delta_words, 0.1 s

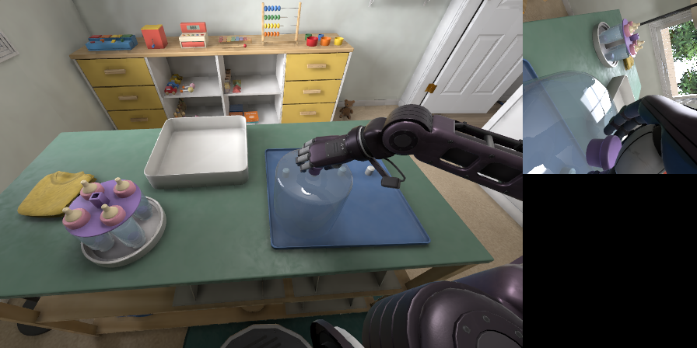R 129 353 349, -2 87 50, -100 0 -3, 43, tips 13 12 105, 18 66 106, 3 67 106, -11 67 102, -23 69 92. Base. Head -24 47. Camera 545, 0 73 68, 100 0 0

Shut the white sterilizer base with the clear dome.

R right 0 close 16t500512500i500488500m500488500r500488500l500489500 B500500500
